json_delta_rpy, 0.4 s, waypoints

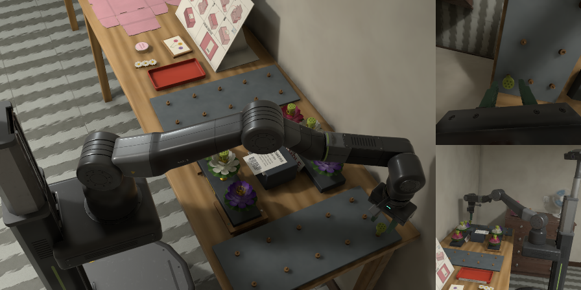R 746 -341 883, 0 1 -100, -39 92 0, 40. Base. Camera 65 -868 2060, 23 61 -76, 94 -34 0

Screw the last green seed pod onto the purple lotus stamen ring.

{"arm": {"position": {"x": 6.1, "y": 1.9, "z": -24.3}, "rotation": {"roll": -0.1, "pitch": -0.2, "yaw": 0.1}}, "base": {"forward": 0.1, "left": 0.2, "turn_left": 0.0}}
